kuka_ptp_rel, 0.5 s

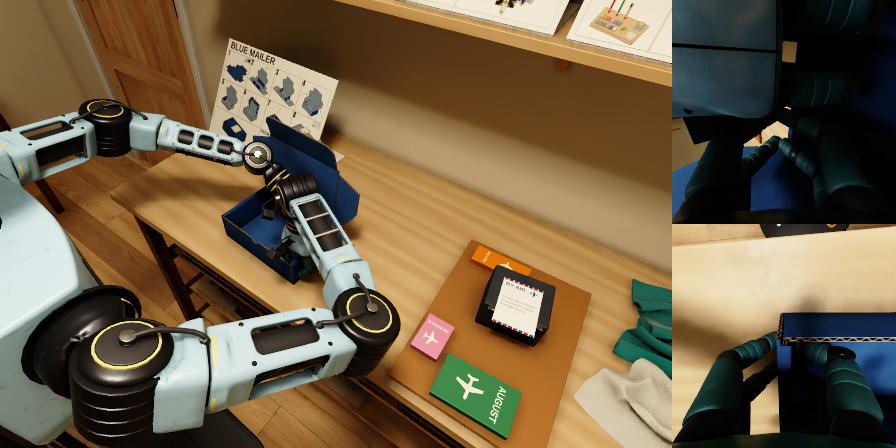R joints 68 33 -80 97 -109 90 154, 464 -107 30, 1 0 -100, 3 100 0, 3, tips 18 -9 131, 19 11 131, -19 10 131, -19 -9 130. L joints 80 18 -100 71 -44 34 115, 539 -108 82, 5 -82 -57, -3 57 -82, 0, tips 19 -1 128, 19 -11 131, -19 -9 131, -19 0 127. Torso joints 656. Base. Camera 67 -497 743, 55 42 -72, 62 -79 2

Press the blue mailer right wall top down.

R: PTP_REL {A1 -0.04, A2 0.13, A3 0.01, A4 -0.10, A5 0.05, A6 -0.07, A7 -0.22}
R: GRIP(0.0)
R: SET_middle({middle_x 0.0, middle_y 1.2, middle_z 1.3})
R: SET_ring({ring_x 0.0, ring_y -1.8, ring_z 1.7})
L: PTP_REL {A1 -0.28, A2 -0.23, A3 0.13, A4 -0.56, A5 0.10, A6 0.22, A7 -0.34}
L: GRIP(0.5)
L: SET_thumb({thumb_x 0.0, thumb_y -2.1, thumb_z -0.8})
L: SET_index({index_x 0.0, index_y 2.7, index_z -1.4})
L: SET_middle({middle_x 0.0, middle_y 2.5, middle_z -1.8})
L: SET_ring({ring_x 0.0, ring_y -2.3, ring_z -1.6})
